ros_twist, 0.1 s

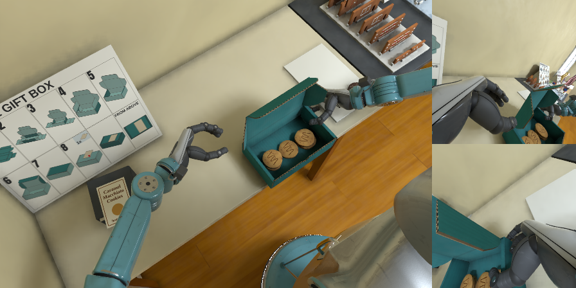R 467 -120 47, -7 96 -26, 90 -5 -44, 41, tips 15 8 117, 15 85 118, 6 43 74. L 476 144 157, -25 -87 -43, -97 26 3, 35, tips 15 -22 124, 21 -72 125, 4 -72 125. Base. Camera 161 284 900, 38 -16 -91, -50 -86 -6

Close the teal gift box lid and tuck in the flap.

right_twist: {linear: {x: 0.000, y: 0.000, z: 0.000}, angular: {x: 0.00, y: 0.00, z: 0.00}}
right_gripper: {position: 0.025}
right_thumb: {thumb_x: 0.000, thumb_y: 0.000, thumb_z: 0.000}
right_index: {index_x: 0.000, index_y: 0.000, index_z: 0.000}
right_middle: {middle_x: 0.000, middle_y: 0.000, middle_z: 0.000}
left_twist: {linear: {x: 0.023, y: -0.031, z: 0.000}, angular: {x: 0.00, y: 0.00, z: 0.00}}
left_gripper: {position: 0.035}
left_thumb: {thumb_x: 0.000, thumb_y: 0.000, thumb_z: 0.000}
left_index: {index_x: 0.000, index_y: 0.000, index_z: 0.000}
left_middle: {middle_x: 0.000, middle_y: 0.000, middle_z: 0.000}
cmd_vel: {linear: {x: 0.000, y: 0.000}, angular: {z: 0.00}}
